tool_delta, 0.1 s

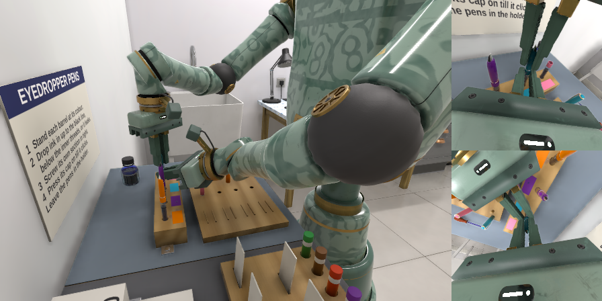R -153 247 530, 0 100 1, -60 1 -80, 9. L -148 283 528, -87 34 35, 37 0 93, 11. Base. Camera 367, 0 39 92, 100 0 0

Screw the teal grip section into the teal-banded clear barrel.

R498500500500500560491 L499499499500500499489
